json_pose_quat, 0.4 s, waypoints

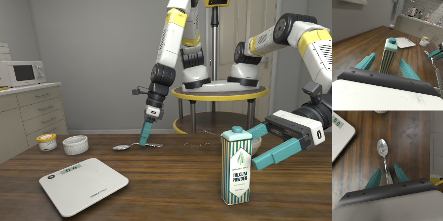R 557 -357 32, 8 -35 -93, -97 -24 0, 46. L 834 -45 115, 27 -89 -38, -96 -29 0, 83. Camera 1245 -163 317, -96 -13 -24, -12 99 -6
{"right": {"position": [0.557, -0.357, 0.032], "rotation": [0.115, 0.775, -0.605, 0.144], "gripper": 0.046}, "left": {"position": [0.834, -0.045, 0.115], "rotation": [0.332, 0.667, -0.493, 0.449], "gripper": 0.083}}

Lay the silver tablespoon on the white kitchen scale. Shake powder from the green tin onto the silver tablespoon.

{"right": {"position": [0.558, -0.358, 0.019], "rotation": [0.114, 0.775, -0.604, 0.146]}, "left": {"position": [0.846, -0.082, 0.101]}}
